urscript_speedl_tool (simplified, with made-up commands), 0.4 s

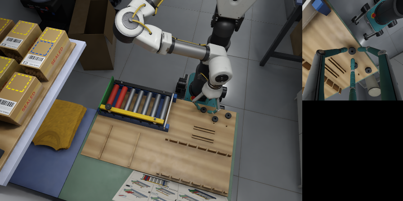R 245 941 491, 0 100 0, 99 0 11, 40, tips 0 -27 200, 23 13 199, -22 13 199. Base. Camera 1765, -1 87 49, 100 2 0

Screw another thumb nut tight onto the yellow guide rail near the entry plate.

speedl(in_tool([0.001, -0.003, 0.009, 0.00, 0.00, -0.01]), a=5)
rq_move(197)
set_thumb([0.000, 0.000, 0.000])
set_index([0.000, 0.000, 0.000])
set_middle([0.000, 0.000, 0.000])
set_base([0.000, 0.000, 0.000])
